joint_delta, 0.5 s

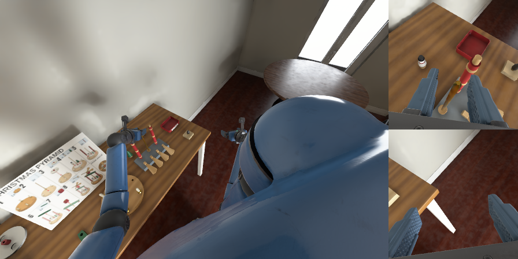R joints 60 -6 111 28 -63 144, 393 -567 192, 68 -35 -65, -45 -89 0, 94. L joints -23 32 68 21 -54 153, 699 -121 241, 54 -54 -64, -71 -71 0, 42. Torso joints 830. Base. Head -38 51. Camera 91 -47 910, 49 -38 -78, -61 -79 0

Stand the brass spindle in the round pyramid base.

R500501499500500500500 L497512472499512498460 B500500500
